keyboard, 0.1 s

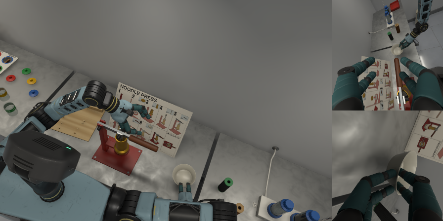R 248 1214 356, 9 65 75, -11 -74 66, 0, tips 19 9 122, 19 23 132, -19 23 133, -19 7 119. L 8 825 488, 73 68 -7, -42 37 -83, 52, tips 19 34 131, 19 -34 131, -19 -34 131, -19 35 132. Base. Camera 1281, 11 82 56, 99 -13 0

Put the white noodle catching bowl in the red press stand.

R> a22 s4 q3 j1
